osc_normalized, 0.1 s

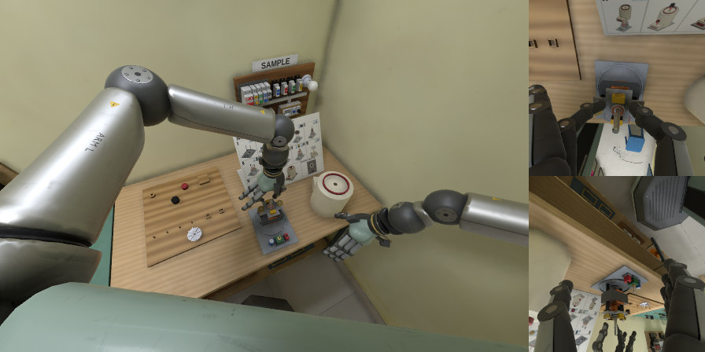R 400 -207 947, 11 46 -88, -97 25 1, 126, tips 0 -76 145, 23 74 147, 0 74 147, -23 74 146. L 502 35 979, -2 6 -100, 43 -90 -6, 32, tips 0 26 145, 23 -98 133, 0 -24 147, -23 -99 132. Base. Head 7 51. Camera 131 7 1568, 62 7 -78, 11 -99 0

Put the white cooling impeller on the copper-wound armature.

[0.000, 0.000, 0.000, 0.000, 0.000, 0.000, -1.00, 0.000, 0.000, 0.000, 0.000, 0.000, 0.000, 0.000, 0.000, 0.000, 0.000, 0.000, 0.000, -0.001, 0.004, 0.017, 0.000, 0.000, 0.000, 0.50, 0.000, 0.000, 0.000, 0.000, 0.000, 0.000, 0.000, 0.000, 0.000, 0.000, 0.000, 0.000, 0.000, 0.000, 0.000, 0.000, 0.000]
